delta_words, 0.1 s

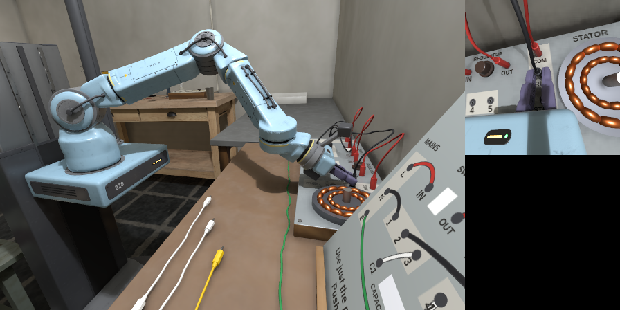R 250 253 465, 81 53 -25, -30 0 -95, 11. Base. Camera 304, -2 35 94, 100 7 0

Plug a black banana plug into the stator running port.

R up 1 away 1 open 10 B500500500
